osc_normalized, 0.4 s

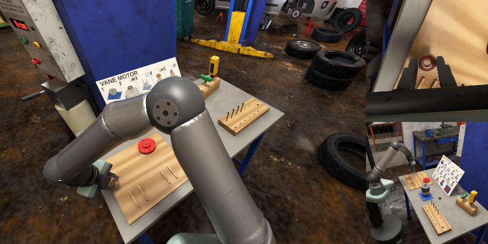R 280 426 47, 28 -20 -94, 91 -26 33, 31. Base. Head 2 45. Camera 13 153 645, 70 3 -71, 4 -100 0

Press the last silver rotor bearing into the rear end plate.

[0.366, -0.475, 0.200, 0.138, 0.028, -0.391, 0.62, 0.000, 0.000, 0.000, 0.000, 0.000]
